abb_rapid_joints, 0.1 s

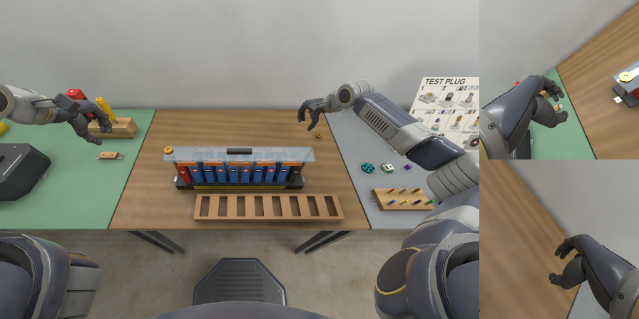R joints 47 77 -85 67 76 -52 0, 646 -268 122, 0 0 -100, 94 33 0, 40, tips 15 19 124, 24 74 125, 7 74 125, -10 40 66, -21 39 60. L joints 90 96 -77 107 87 -65 20, 450 382 263, 0 0 -100, -100 0 0, 29, tips 14 -25 124, 24 -69 125, 6 -69 125, -10 -40 66, -21 -39 60. Torso joints 576. Base. Head 0 54. Camera 106 0 627, 58 0 -81, 0 -100 0
T_ROB_R: MoveAbsJ [47.2,77.1,-84.8,67.3,75.6,-52.4,0.4], vmax, fine, tool0;
T_ROB_R: g_MoveTo 39.9;
T_ROB_R: Set_thumb [14.8,19.2,124.2];
T_ROB_R: Set_index [23.6,73.8,125.4];
T_ROB_R: Set_middle [6.6,74.4,125.0];
T_ROB_R: Set_ring [-9.9,39.7,65.9];
T_ROB_R: Set_little [-21.2,38.9,59.5];
T_ROB_L: MoveAbsJ [90.2,95.6,-77.5,107.2,87.0,-65.2,20.2], vmax, fine, tool0;
T_ROB_L: g_MoveTo 29.0;
T_ROB_L: Set_thumb [14.4,-25.0,124.3];
T_ROB_L: Set_index [23.8,-68.9,125.5];
T_ROB_L: Set_middle [6.1,-69.1,125.0];
T_ROB_L: Set_ring [-10.1,-40.2,65.9];
T_ROB_L: Set_little [-21.0,-38.6,59.8];
Set_torso [575.7];
Set_base [0.0,0.0,0.0];
Set_head [-0.1,54.4];

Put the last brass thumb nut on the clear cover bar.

T_ROB_R: MoveAbsJ [46.6,75.7,-82.3,57.4,78.9,-51.7,-8.5], vmax, fine, tool0;
T_ROB_R: Set_thumb [14.9,19.1,124.2];
T_ROB_R: Set_index [23.6,73.1,125.5];
T_ROB_R: Set_middle [6.7,74.3,125.0];
T_ROB_R: Set_ring [-10.0,39.8,66.1];
T_ROB_R: Set_little [-21.4,39.5,60.1];
T_ROB_L: g_MoveTo 29.3;
T_ROB_L: Set_thumb [14.5,-24.4,124.3];
T_ROB_L: Set_index [23.7,-69.2,125.5];
T_ROB_L: Set_middle [6.0,-69.1,124.9];
T_ROB_L: Set_ring [-10.1,-40.3,65.7];
T_ROB_L: Set_little [-20.6,-38.6,59.8];
